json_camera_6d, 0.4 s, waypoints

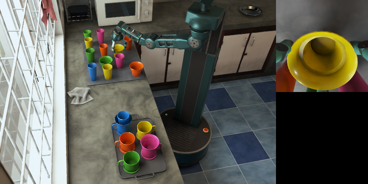R -165 -353 2193, -1 72 69, 55 58 -60, 91, tips 0 -57 152, 45 26 152, -45 26 152. Base. Camera 1375, 1 -72 -69
{"arm": {"position": [-0.165, -0.353, 2.193], "rotation": [0.836, -0.371, 0.404, 0.549, 0.583, -0.599], "gripper": 0.091, "thumb": [0.000, -0.057, 0.152], "index": [0.045, 0.026, 0.152], "middle": [-0.045, 0.026, 0.152]}, "base": [0.000, 0.000, 0.000]}

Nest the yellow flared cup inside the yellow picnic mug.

{"arm": {"position": [-0.176, -0.397, 2.106], "rotation": [0.831, -0.376, 0.409, 0.556, 0.581, -0.595], "gripper": 0.076, "thumb": [0.000, -0.048, 0.152], "index": [0.031, 0.018, 0.150], "middle": [-0.031, 0.019, 0.151]}, "base": [0.000, 0.000, -0.001]}
